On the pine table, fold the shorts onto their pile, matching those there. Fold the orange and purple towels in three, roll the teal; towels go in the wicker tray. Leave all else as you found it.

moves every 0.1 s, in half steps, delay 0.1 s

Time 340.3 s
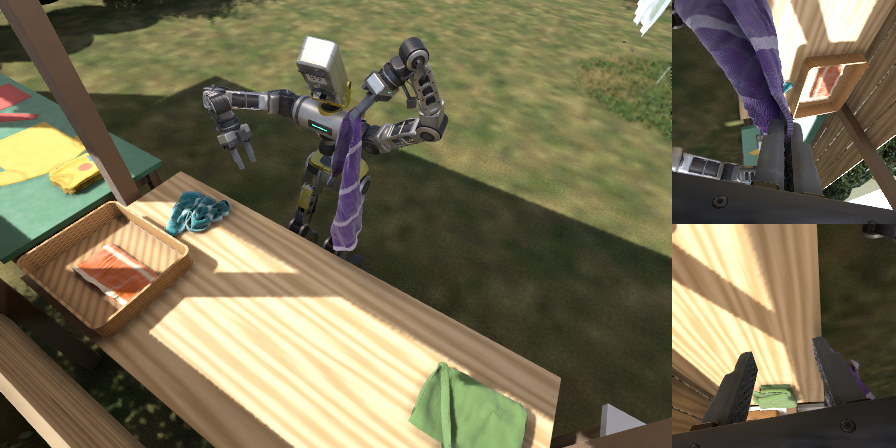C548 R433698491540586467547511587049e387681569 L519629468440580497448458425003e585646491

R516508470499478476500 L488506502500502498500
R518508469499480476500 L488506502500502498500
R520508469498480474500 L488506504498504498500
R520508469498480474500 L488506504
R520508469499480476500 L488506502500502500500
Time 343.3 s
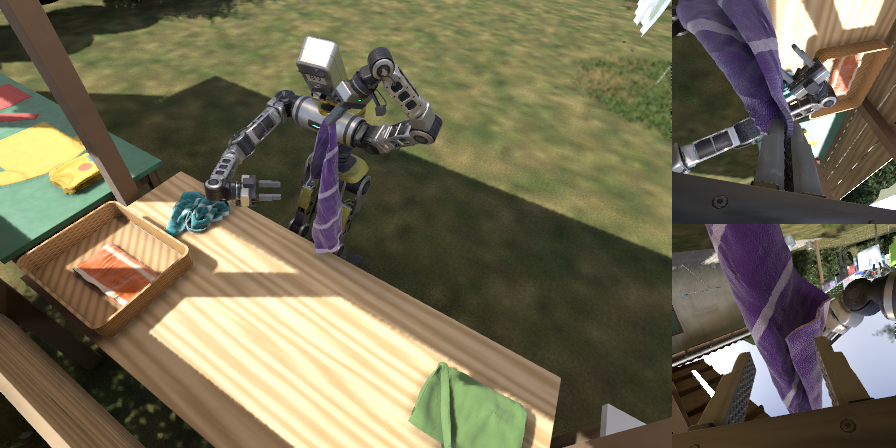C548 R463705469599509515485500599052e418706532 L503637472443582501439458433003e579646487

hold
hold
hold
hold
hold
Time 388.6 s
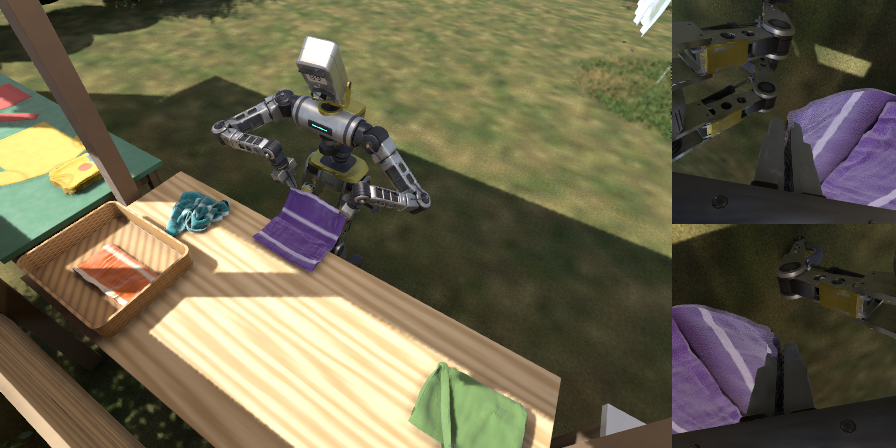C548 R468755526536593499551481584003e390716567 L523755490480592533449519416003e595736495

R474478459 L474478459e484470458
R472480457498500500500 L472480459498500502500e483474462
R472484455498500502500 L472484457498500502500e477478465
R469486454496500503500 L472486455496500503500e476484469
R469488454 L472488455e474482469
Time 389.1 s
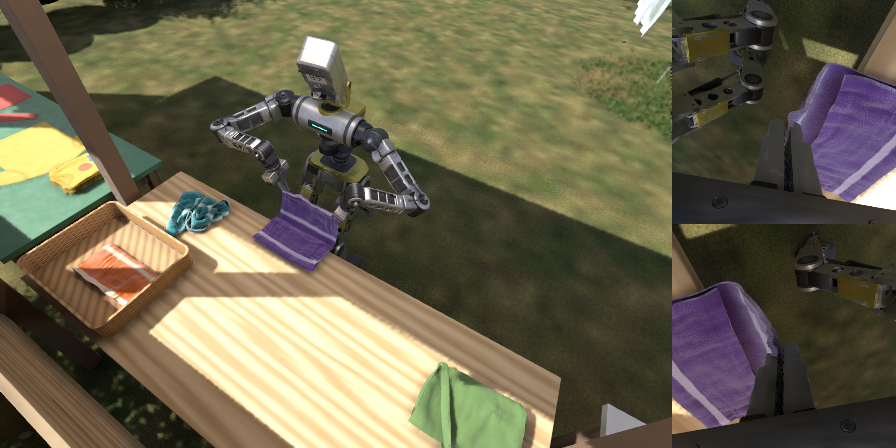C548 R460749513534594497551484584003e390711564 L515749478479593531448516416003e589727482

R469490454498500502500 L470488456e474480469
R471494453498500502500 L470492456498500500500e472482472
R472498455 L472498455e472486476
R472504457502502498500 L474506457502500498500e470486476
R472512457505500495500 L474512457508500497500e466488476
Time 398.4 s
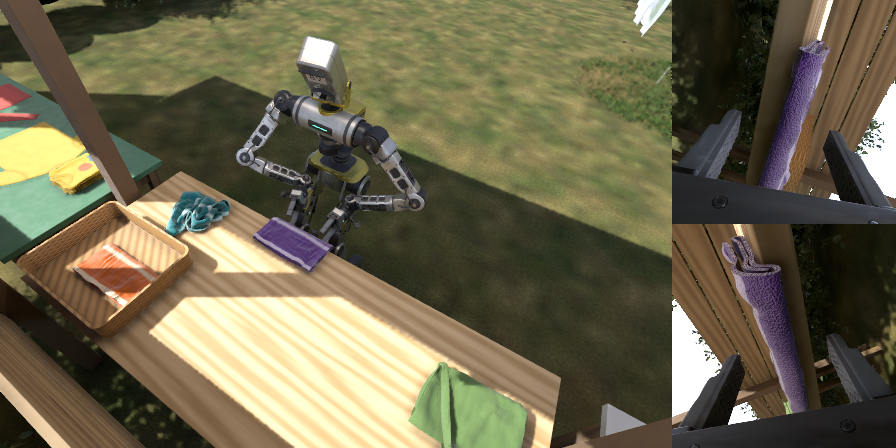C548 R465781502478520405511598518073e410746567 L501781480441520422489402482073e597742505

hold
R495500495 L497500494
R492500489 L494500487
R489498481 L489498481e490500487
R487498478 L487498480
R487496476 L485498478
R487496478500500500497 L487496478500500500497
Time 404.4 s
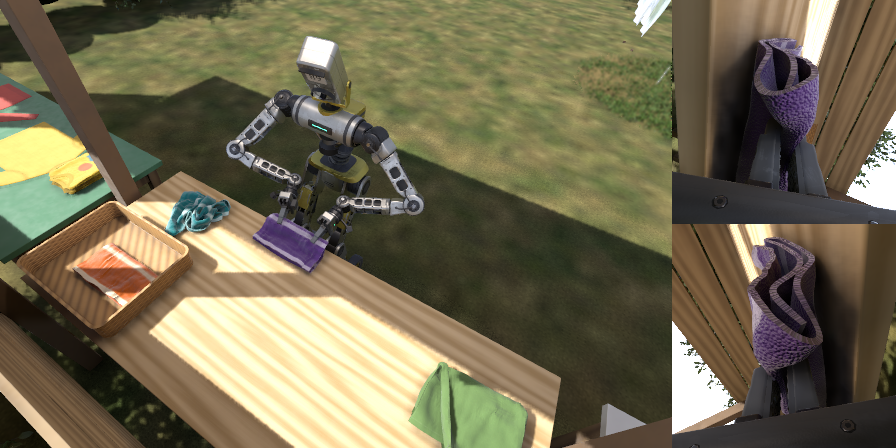C548 R455770486479530407517595527007e402734562 L491770463443531424484405473008e592739495

R485452480524500485500 L485452480524500487500
R483454478526500484500 L483454480526500484500
R483454478528500484500 L483456480528500484500
R483456480528500484500 L483458480528500484500
R486456484528500482500 L486458484528500482500
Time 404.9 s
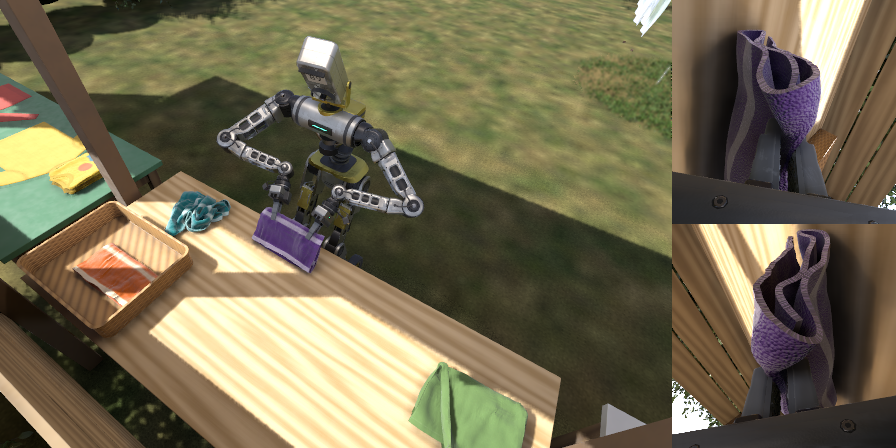C548 R451757480484552416528584546007e396720559 L487757457449554433472416454008e586732483

R488458489528500482500 L488458488528500482500
R493458495528500482500 L493458495530500484500
R496458501528500484500 L496458501530500484500
R499458506528500484500e495450493 L497458506528500484500
R497460508528500482500 L497460510528500482500
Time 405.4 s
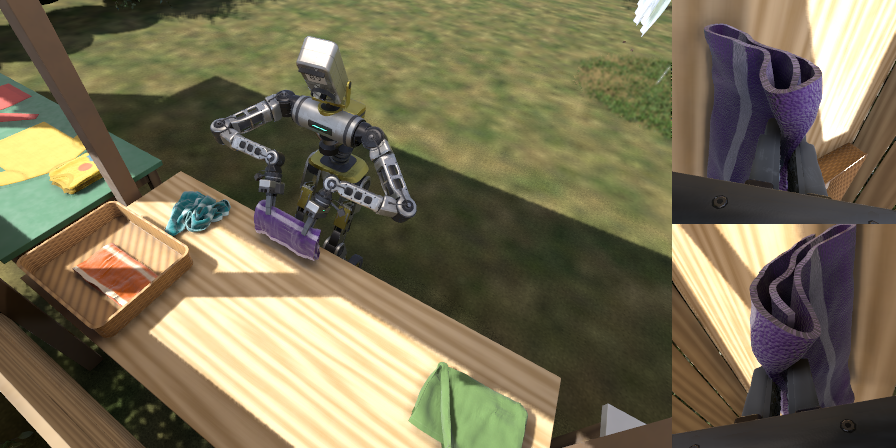C548 R448745478494572431540565565007e393707557 L484745455459576450460435435008e575726473

R497460510530500482500 L498460512528500482500
R496460515530500482500 L496458515528500484500e448468473
R496458517528500482500 L494458515528500484500e452456472
R497454519526500484500 L495456519526500484500e458448475
R497452525522500487500 L497452525522500487500e465448481
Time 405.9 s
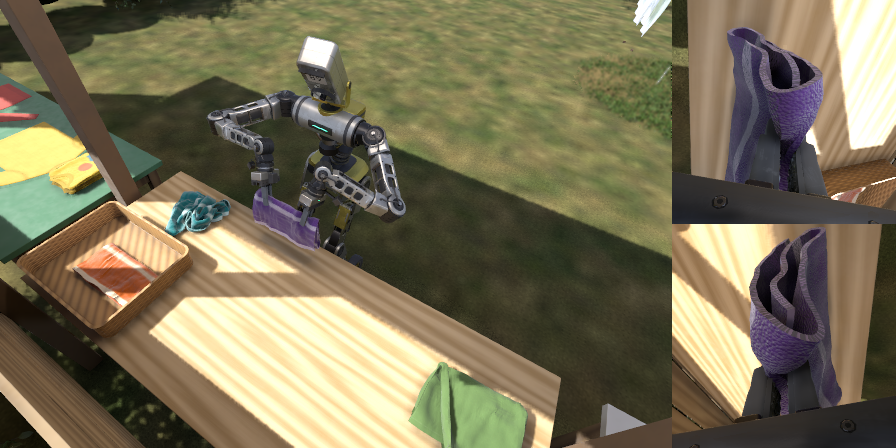C548 R447733481508588454549537579007e392695557 L483733458473592473451463421008e560715465

R502452532521500489500 L502452530518500487500e475446483
R505456538519500489500 L505454536517500490500e486442486
R507462533515500490500 L507462533515500492500e495442491
R506472527511500492500 L506472527511500492500e501452494
R504482518 L504482518507498495500e499470496
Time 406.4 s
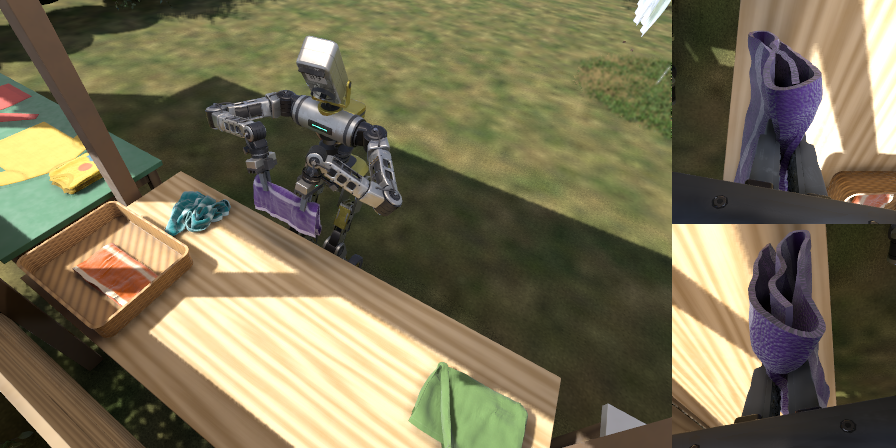C548 R448721490517593468552519583007e391689558 L484721467482598488449480417008e556700462

Le500488498
R500500502502500500500 L500500500502500500500
hold
L500500500
hold
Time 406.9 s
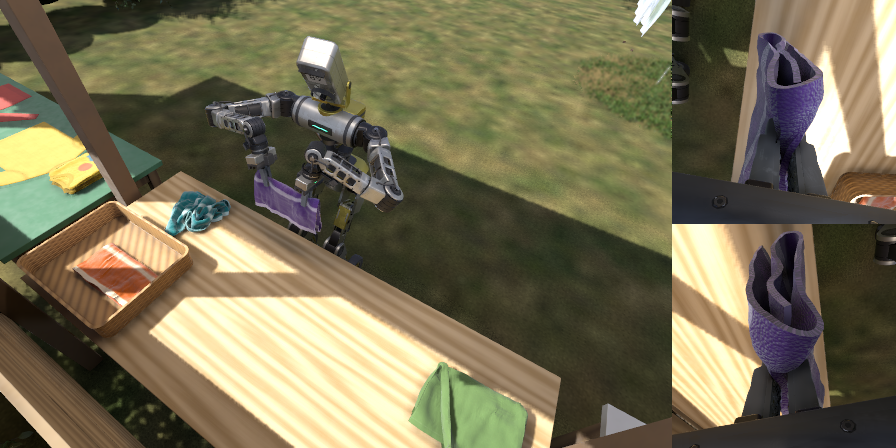C548 R448719491518594470552518584007e391689558 L484720468484598490449483416008e556699461

B500500498
B500500492
B500500484
R500500500 B500500476
L498500502 B500500469
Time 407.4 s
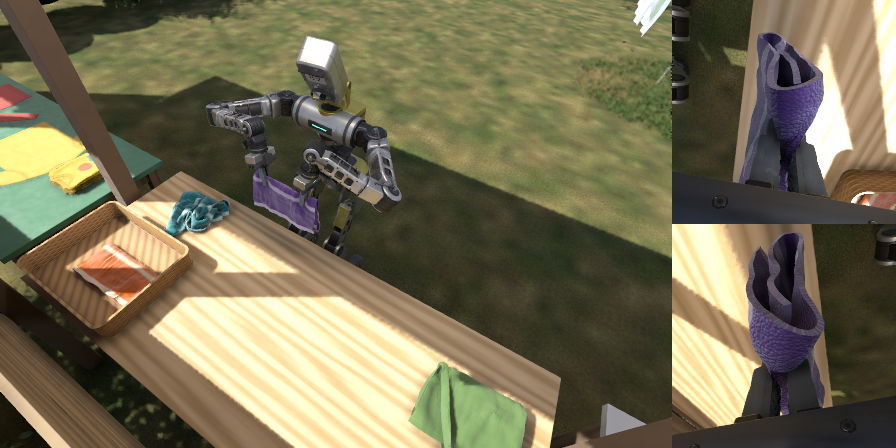C548 R447720493517594469553518583007e391689561 L482719469483598490447483417008e554699460

B500500461
R498500500 B500500454
B500500448
R498500502 B500500443
L498500500 B500500437
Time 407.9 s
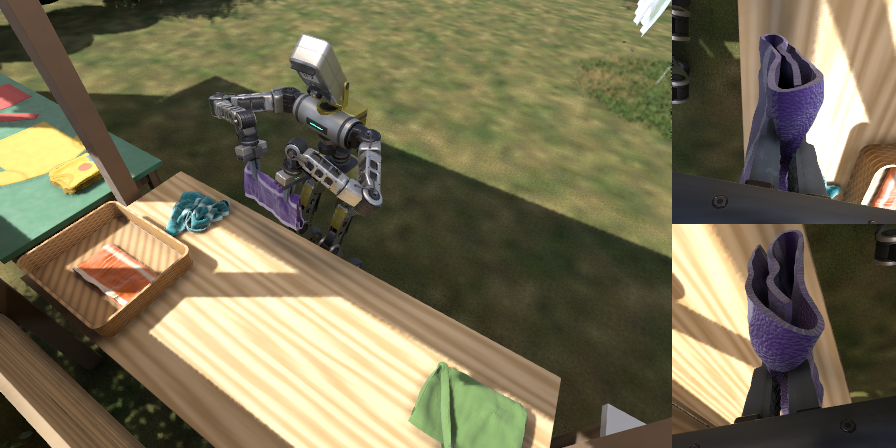C548 R433720505511594467567517572007e390690584 L464720475482598493433483427008e530699454

L498500500500502500500 B500500432
B500500428
B500500424
R500500500500502500500 B500500420
B500500418
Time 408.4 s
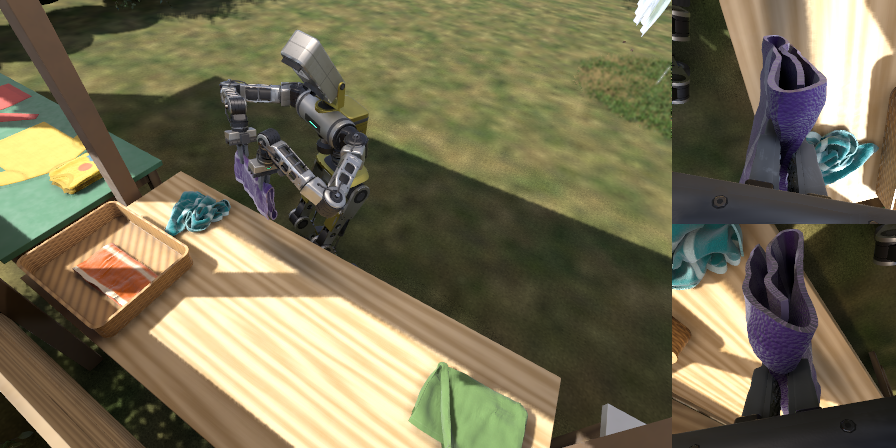C548 R417720527502594465583517552007e397690616 L439720491481598498416483448008e496699453

B500500417
B500500416
B500500415
B500500415
B500500416
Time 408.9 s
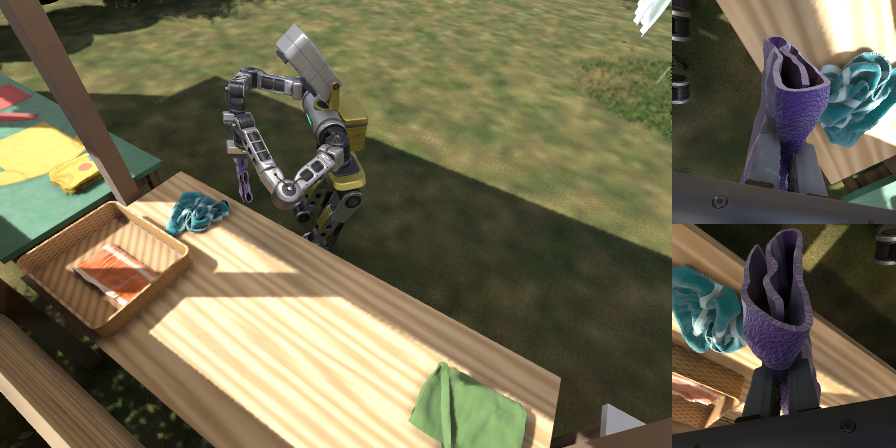C548 R406720558491594466596517523007e415690649 L416720517481598504404483476008e458699463

B500500418
B500500421
B500500424
B500500428
B500500432
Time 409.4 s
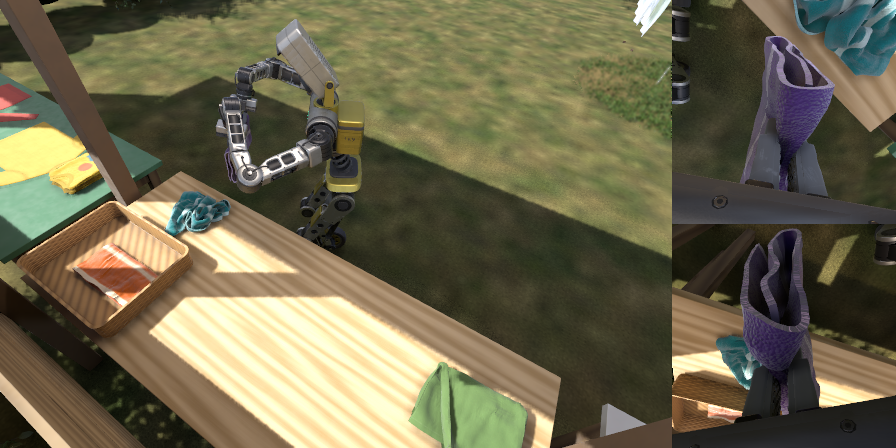C548 R406720589482594470598517494007e440690673 L402720547483598510402483506008e428699483

B500500438
B500500443
B500500449
B500500455
B500500462
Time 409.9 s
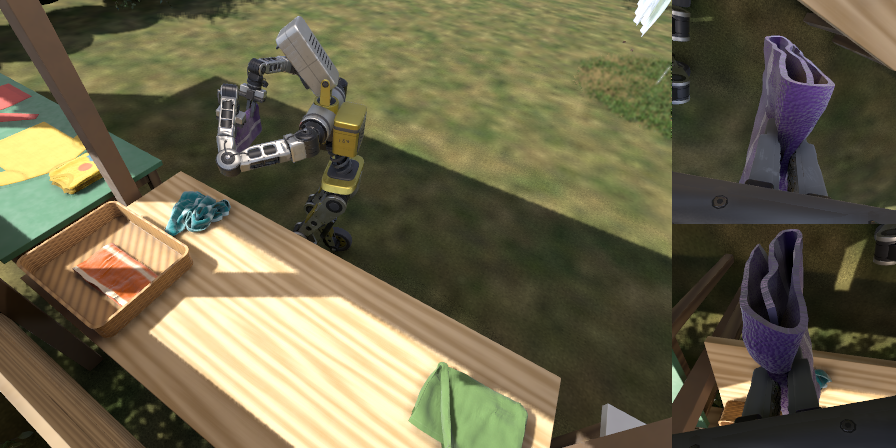C548 R411720611476594475595517473007e461690685 L399720571486598513405483527008e411699501

L500500498 B500500469
R500498498 B500500477
B500500485
R500500498500500500500 L500500498 B500500492
B503500498
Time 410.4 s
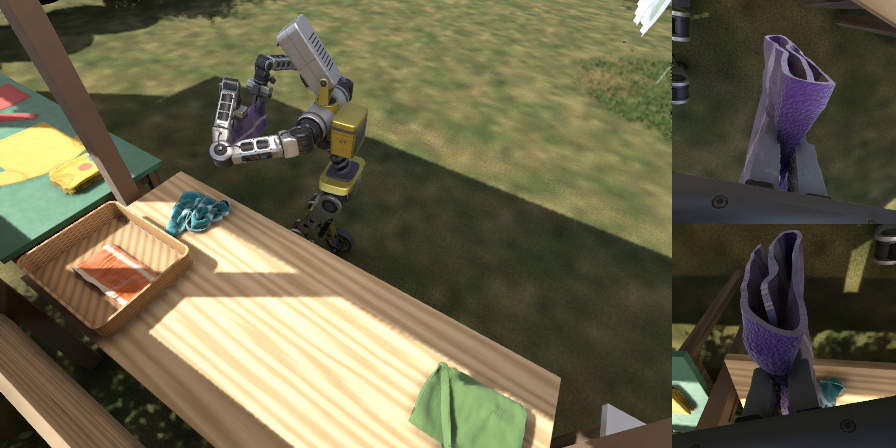C548 R415719620474594477592517465007e469689688 L399720580487598514408483535008e405699509

B513500500
L500500500500500500500 B526500500
B538500499
B548500499
R498500500 B556500499
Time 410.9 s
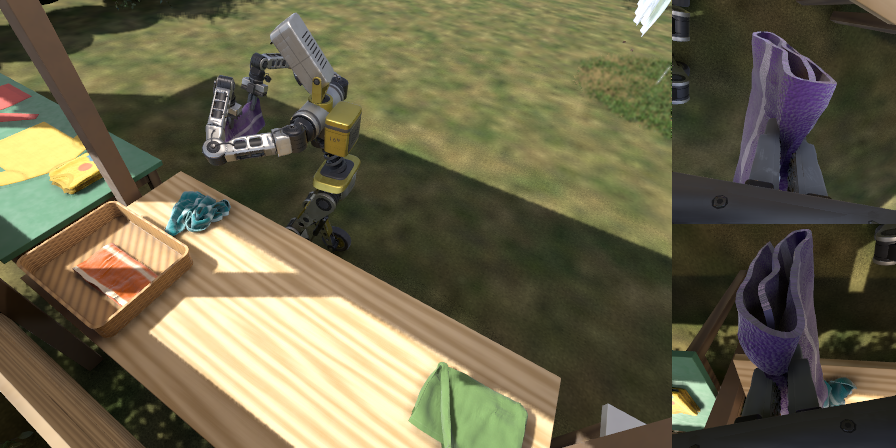C548 R406719624473594477592517465007e461690692 L390719584487598514408482535008e396699512

B562500500
B565500500
B565500499
B563500499
B558500499
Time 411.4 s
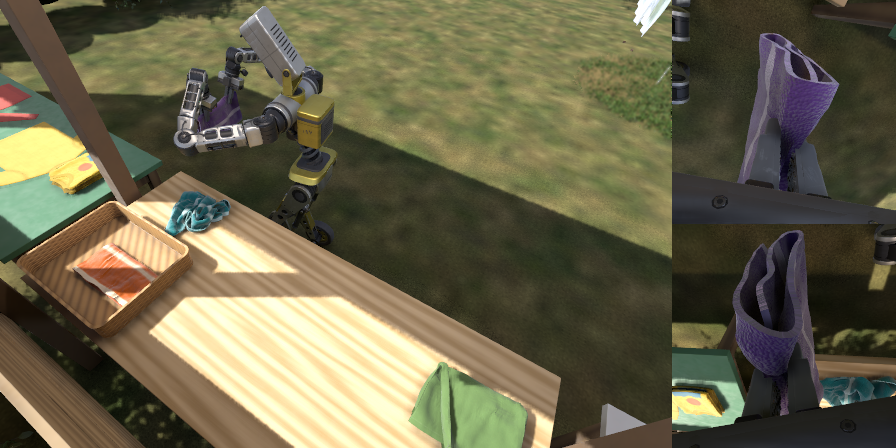C548 R372720638474594477592517465007e425690707 L356720598487598514408483535008e359699528

B550500500
B540500500
B529500500
B517500499
B506500501
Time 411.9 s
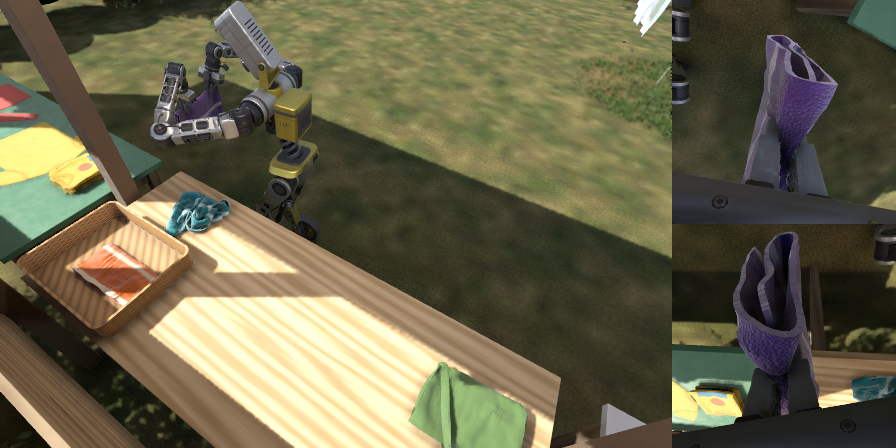C548 R352720646474594477592517464007e408690714 L336720607487598514408483536008e343699535

B501500505
B501500513
B503500520
B505500528
R500500498 L500500498 B506500535
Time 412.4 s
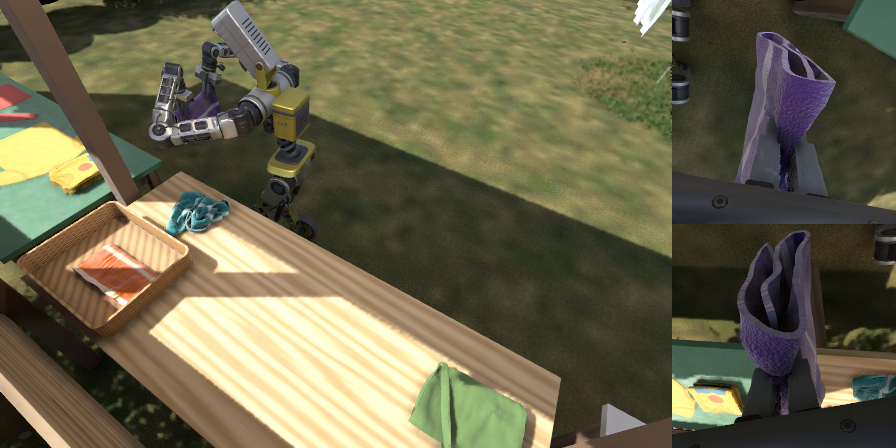C548 R349720643474594476593517468007e402690713 L334720604487598514407483533008e343699532

B507500542
L500500498 B508500549
B510501555
B511501560
R500500498500498500500 L500500498500498500500 B511501565
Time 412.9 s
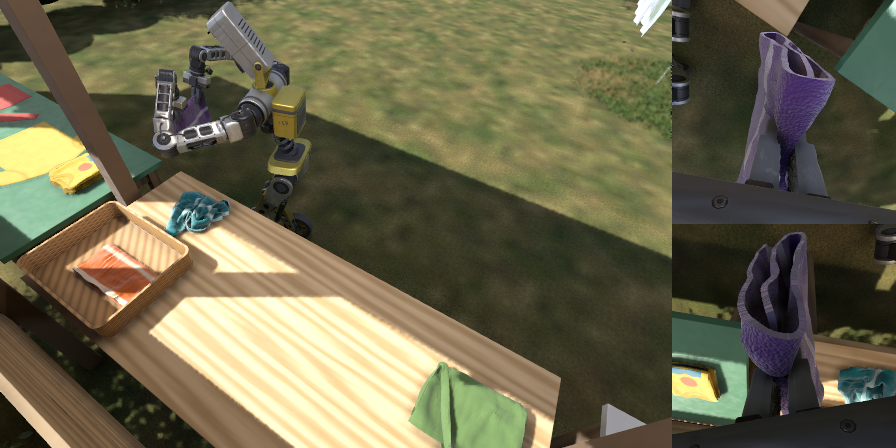C548 R340720628478594472597517483007e381690706 L332719586484598511403483517008e352699517

B511500570
B512501574
B513501578
B513501581
B513501583
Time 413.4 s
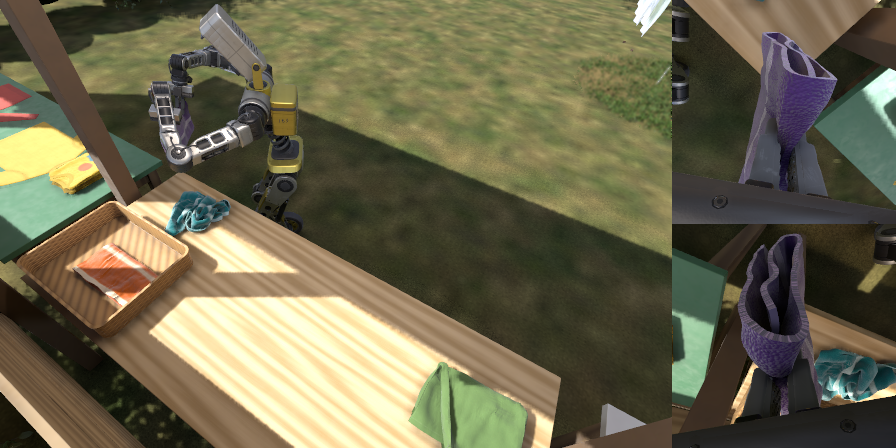C548 R330720598488594467598517512007e343690681 L334720555482598506402482488008e377699493

R500498500 B514501584
B514501585
B514501585
B514501584
R502500500 B513501583
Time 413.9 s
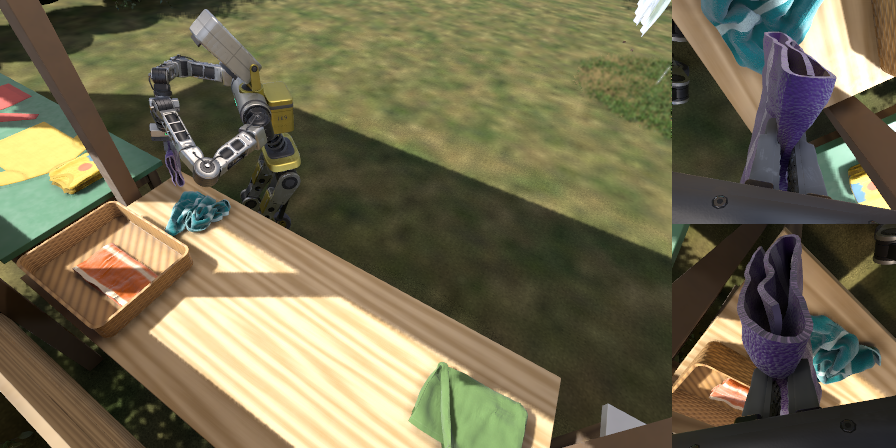C548 R329719567497594465590517539007e321690654 L345720528481598501410482461008e401699481

B513501581
B513501579
B513501575
B512501571
B511501567
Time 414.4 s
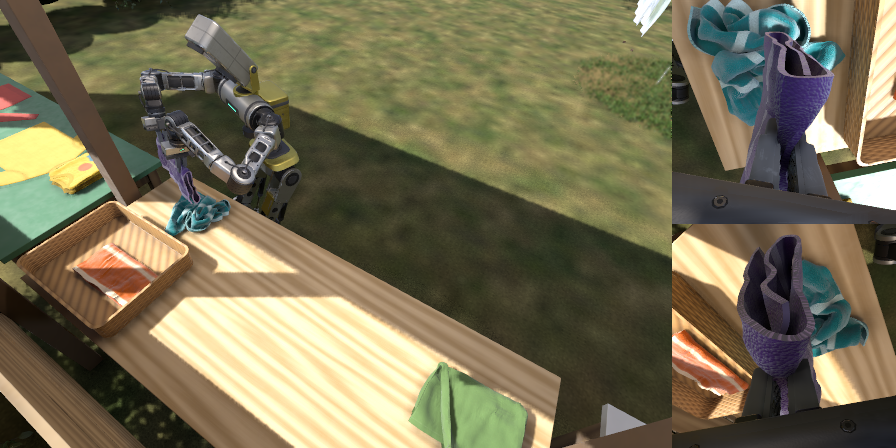C548 R339720533509594466573517566007e302690610 L367720501481598495427482434008e437699475

B510501562
B509500557
R498500502 B508500551
B507500544
B506500537
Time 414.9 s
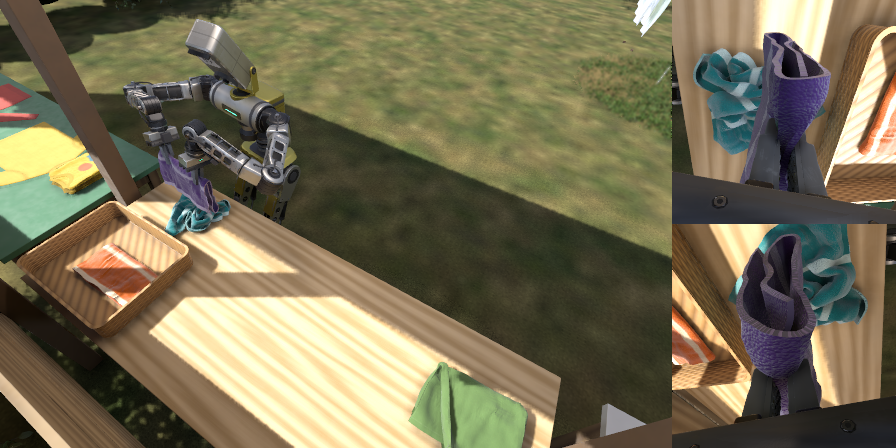C548 R351720514516594469557517580007e299690582 L386719488483598491443482420008e458699477

L498500500 B505500530
B504500523
B502500515
B501500508
R498498502
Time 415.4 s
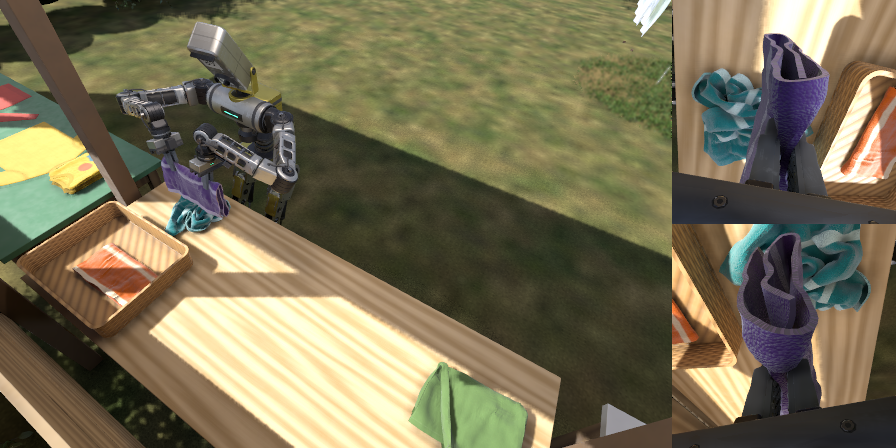C548 R358720506518594470550517585007e299690571 L394720484484598489451483415008e466699479

hold
L498500500
hold
hold
hold
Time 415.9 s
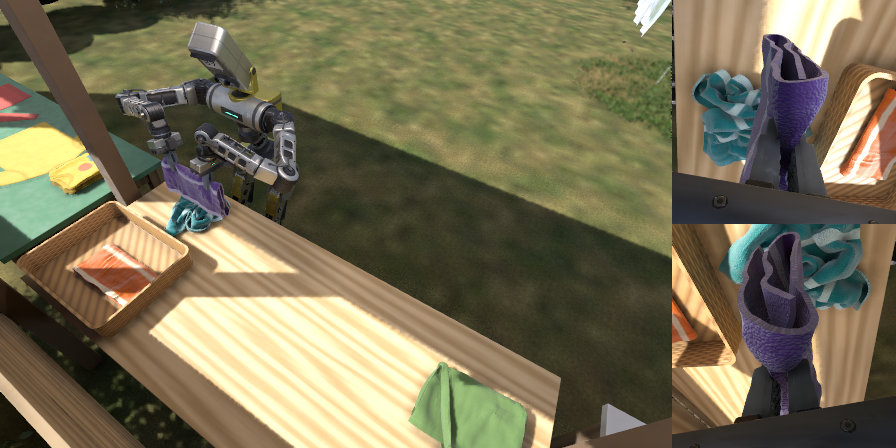C548 R358719506519594470550517585007e299690572 L394720484484598489451482415008e466699479

hold
R498500498 L498500498
R491498491496500503500 L491498491496500503500e502486500
R479496481493500505500 L479496481493500505500e504474499
R467494468487500508500 L467492466487500508500e498466498
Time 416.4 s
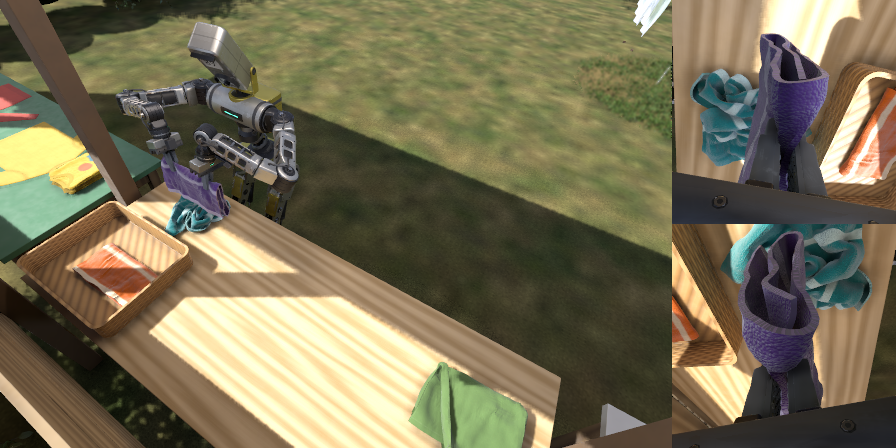C548 R356719505517593468550519585007e299689572 L392719483483598487451480415008e466696479

R456492458483500510500 L454492456483500510500e486476498
R447490451480500513500 L446490449480502513500e475490497
R444486445478500513500 L444488443478502513500e473494498
R444490445476502513500 L443490441478500513500e475498497
R444492443476502513500 L441490441478500515500e478496499
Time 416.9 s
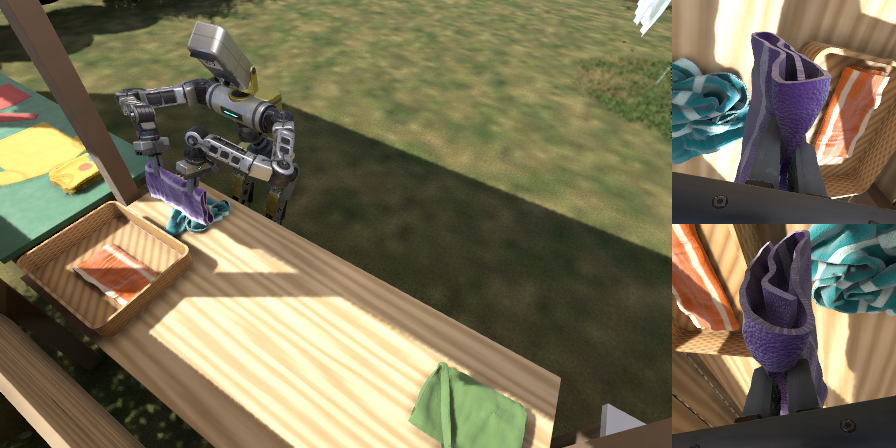C548 R343717493508588453547538580007e297689574 L379717470473592472453462421008e460693478

R443492441476500513500 L441492441476502515500e476502499
R445490441476500513500e498510502 L443490441476502513500e472514500
R447490441476502515500e498506502 L445490439476500515500
R447492441474502516500 L445492439474500516500
R447492441474500516500 L447494439474500516500
